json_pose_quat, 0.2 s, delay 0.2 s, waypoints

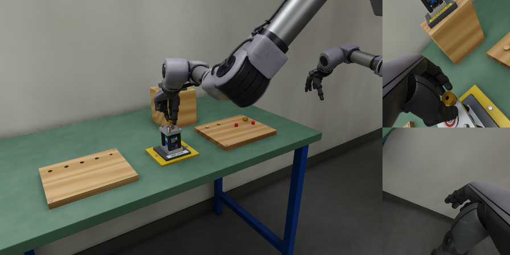R 611 -204 945, 4 -22 -98, 99 -12 7, 96, tips 15 -12 123, 26 105 124, 5 106 125, -16 106 122, -40 102 103. L 456 518 973, -1 -1 -100, -99 -11 1, 28, tips 15 -25 125, 22 -69 126, 5 -68 125, -11 -40 65, -27 -38 58. Base. Camera -517 721 1365, 88 -25 -40, -28 -96 -3
{"right": {"position": [0.611, -0.204, 0.945], "rotation": [0.097, 0.745, 0.657, -0.056], "gripper": 0.096, "thumb": [0.015, -0.012, 0.123], "index": [0.026, 0.105, 0.124], "middle": [0.005, 0.106, 0.125], "ring": [-0.016, 0.106, 0.122], "little": [-0.040, 0.102, 0.103]}, "left": {"position": [0.456, 0.518, 0.973], "rotation": [0.006, 0.744, -0.668, 0.001], "gripper": 0.028, "thumb": [0.015, -0.025, 0.125], "index": [0.022, -0.069, 0.126], "middle": [0.005, -0.068, 0.125], "ring": [-0.011, -0.040, 0.065], "little": [-0.027, -0.038, 0.058]}, "base": [0.000, 0.000, 0.000]}

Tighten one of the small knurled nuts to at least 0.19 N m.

{"right": {"position": [0.612, -0.204, 0.945], "rotation": [0.095, 0.742, 0.661, -0.057]}, "left": {"position": [0.458, 0.518, 0.973], "rotation": [0.003, 0.963, -0.269, 0.002], "ring": [-0.011, -0.040, 0.066], "little": [-0.027, -0.038, 0.059]}}
